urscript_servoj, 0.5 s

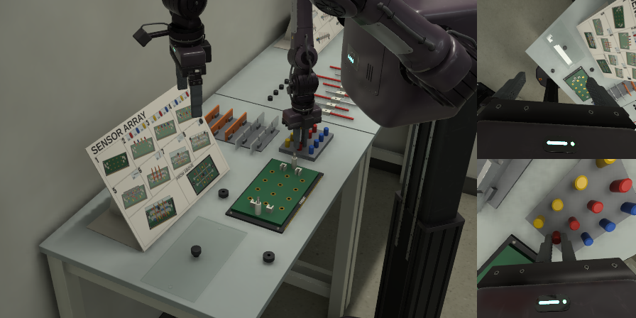R joints 15 95 -103 116 -2 -20 -8, 79 -421 889, 0 0 -100, -99 -12 0, 15. L joints 131 1 -117 74 -78 46 159, 512 -12 1336, 0 0 -100, 0 -100 0, 110. Torso joints 935. Base. Camera 764 1111 1967, -25 -79 -56, -95 30 0
servoj([0.2696, 1.6659, -1.8057, 2.0166, -0.0340, -0.3511, -0.1355]) # right
rq_move(221) # right
servoj([2.2841, 0.0099, -2.0408, 1.2947, -1.3578, 0.8054, 2.7687]) # left
rq_move(0) # left
set_torso([0.935])
set_base([0.000, 0.000, 0.0000])

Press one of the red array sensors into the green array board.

servoj([0.2844, 1.7450, -1.7772, 2.1114, -0.0804, -0.3678, -0.0967]) # right
rq_move(255) # right
servoj([2.2842, 0.0119, -2.0405, 1.2965, -1.3576, 0.8048, 2.7689]) # left
set_base([0.000, 0.000, -0.0001])
